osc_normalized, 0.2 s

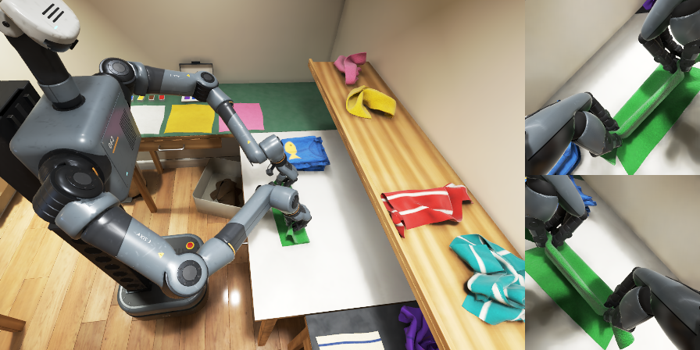R 631 -128 874, -21 -4 -98, 96 20 -21, 0, tips 17 35 124, 24 50 125, 6 50 125, -13 48 121. L 630 46 874, -21 4 -98, -96 16 21, 0, tips 17 -35 124, 24 -51 125, 6 -50 126, -13 -47 121. Base. Camera 413 -574 1721, 13 63 -77, 99 -14 5

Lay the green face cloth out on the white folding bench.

[0.043, -0.004, -0.006, -0.012, 0.028, 0.027, 1.00, 0.000, 0.000, 0.000, 0.000, 0.000, 0.000, 0.000, 0.000, 0.000, 0.000, 0.000, 0.000, 0.031, -0.009, -0.006, 0.000, 0.028, 0.015, 1.00, 0.000, 0.000, 0.000, 0.000, 0.000, 0.000, 0.000, 0.000, 0.000, 0.000, 0.000, 0.000, 0.000, 0.000, 0.000]
